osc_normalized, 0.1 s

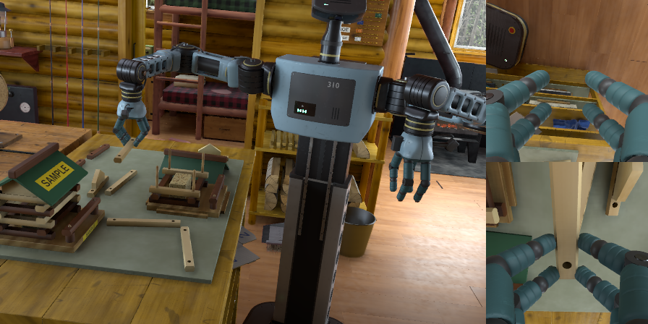R 316 -534 153, -8 -4 -100, 32 -95 1, 16, tips 18 -16 129, 19 16 130, -19 15 129, -19 -15 129. L 505 287 236, 0 0 -100, 93 37 0, 32, tips 19 24 131, 19 -24 131, -19 -24 131, -19 24 131. Base. Camera 1575 269 629, -89 -31 -34, -35 93 8

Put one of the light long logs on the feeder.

[-0.021, 0.140, 0.037, 0.002, 0.001, -0.015, 0.97, 0.000, 0.000, 0.000, 0.000, 0.000, 0.000, 0.000, 0.000, 0.000, 0.000, 0.000, 0.000, 0.001, 0.002, -0.001, 0.000, 0.000, 0.000, 0.43, 0.000, 0.000, 0.000, 0.000, 0.000, 0.000, 0.000, 0.000, 0.000, 0.000, 0.000, 0.000, 0.000, 0.000, 0.000]
